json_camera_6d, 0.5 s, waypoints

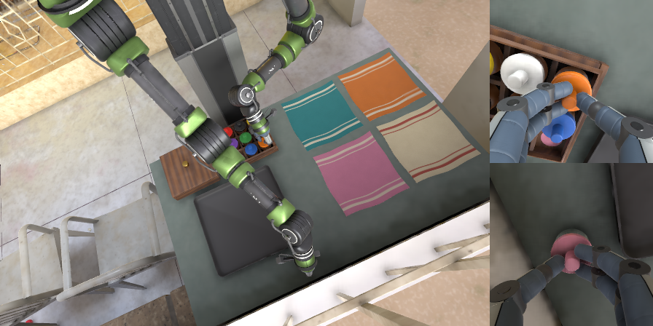R 203 326 955, 21 38 90, -20 -88 42, 9, tips 0 -15 146, 12 12 147, -12 11 147. L 76 -96 1139, 20 38 90, 57 70 -42, 4, tips 0 12 145, 12 -7 146, -12 -10 147. Base. Camera 1081, -20 -38 -90
{"right": {"position": [0.203, 0.326, 0.955], "rotation": [-0.957, 0.270, 0.107, -0.203, -0.885, 0.420], "gripper": 0.009, "thumb": [0.000, -0.015, 0.146], "index": [0.012, 0.012, 0.147], "middle": [-0.012, 0.011, 0.147]}, "left": {"position": [0.076, -0.096, 1.139], "rotation": [0.794, -0.603, 0.072, 0.573, 0.703, -0.421], "gripper": 0.004, "thumb": [0.000, 0.012, 0.145], "index": [0.012, -0.007, 0.146], "middle": [-0.012, -0.010, 0.147]}, "base": [0.000, 0.000, 0.000]}

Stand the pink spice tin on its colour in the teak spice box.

{"right": {"position": [0.203, 0.325, 0.955], "rotation": [-0.957, 0.270, 0.107, -0.203, -0.885, 0.420], "gripper": 0.000, "thumb": [0.000, -0.003, 0.141], "index": [0.012, 0.003, 0.144], "middle": [-0.012, 0.002, 0.144]}, "left": {"position": [0.078, -0.093, 1.149], "rotation": [0.794, -0.603, 0.072, 0.573, 0.703, -0.421], "gripper": 0.000, "thumb": [0.000, 0.000, 0.140], "index": [0.012, -0.001, 0.144], "middle": [-0.012, 0.003, 0.141]}, "base": [0.000, 0.000, 0.000]}
